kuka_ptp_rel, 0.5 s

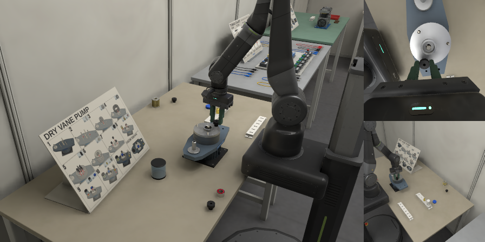R joints -16 21 126 0 33 -69, 327 11 151, 0 0 -100, 100 -8 0, 26. Torso joints 525. Base. Camera -133 1116 799, 43 -76 -48, -87 -50 1

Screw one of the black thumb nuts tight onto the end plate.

PTP_REL {A1 -0.05, A2 -0.11, A3 0.28, A4 -0.16, A5 -0.39, A6 64.27}
GRIP(15.3)
